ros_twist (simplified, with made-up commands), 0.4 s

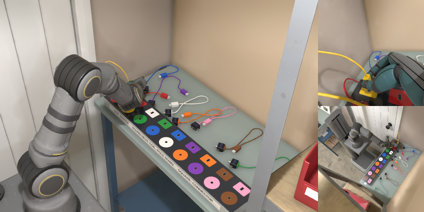R 498 257 939, 1 82 -57, 100 0 2, 3, tips 12 28 105, 13 51 106, 5 37 55. Base. Camera -155 -722 1838, 48 59 -65, 78 -62 1

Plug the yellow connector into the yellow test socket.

twist: {linear: {x: 0.000, y: 0.002, z: -0.025}, angular: {x: 0.00, y: 0.03, z: -0.01}}
gripper: {position: 0.000}
thumb: {thumb_x: 0.000, thumb_y: -0.003, thumb_z: 0.002}
index: {index_x: 0.000, index_y: 0.003, index_z: 0.001}
middle: {middle_x: 0.000, middle_y: 0.000, middle_z: 0.003}
cmd_vel: {linear: {x: 0.000, y: 0.000}, angular: {z: 0.000}}
